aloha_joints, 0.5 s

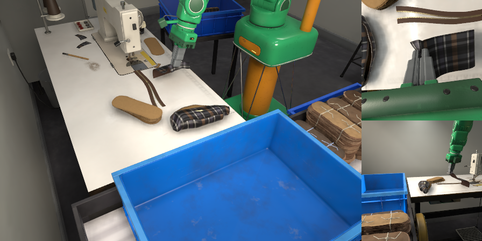R joints -10 9 -15 29 -130 -9 -20, 629 172 884, 31 2 -95, 10 -100 1, 4. Camera 1038 976 1391, -36 -67 -66, -88 47 0
[-0.182, 0.153, -0.263, 0.502, -2.272, -0.149, -0.356, 0.04]

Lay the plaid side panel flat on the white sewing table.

[-0.291, 0.208, -0.283, 0.486, -2.236, -0.113, -0.209, 0.06]
